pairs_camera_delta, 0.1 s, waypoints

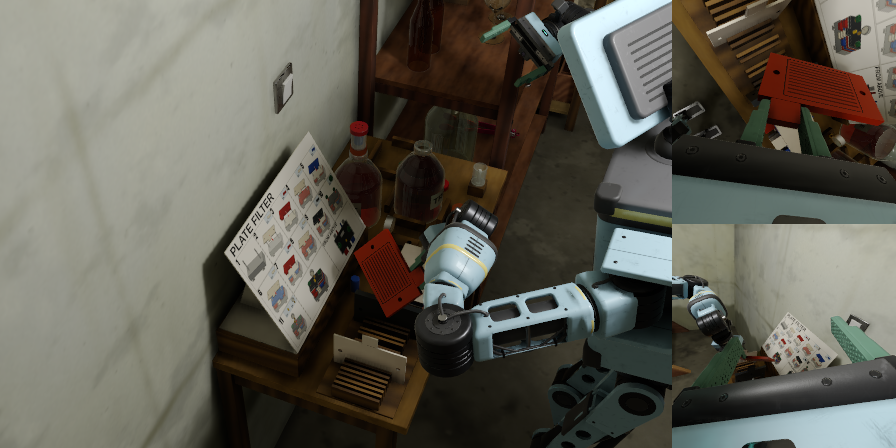R 350 -344 1711, -81 47 -36, -56 -81 20, 110. L 182 110 1753, -43 54 73, -42 -83 37, 35. Base. Camera 1544, 0 -71 -71

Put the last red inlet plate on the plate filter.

R: position x=+0 y=+0 z=+0 rotation rx=-0.1 ry=+0.1 rz=+0.1 | L: position x=+4 y=-2 z=+6 rotation rx=-1.2 ry=-0.7 rz=+5.0 grip=-10
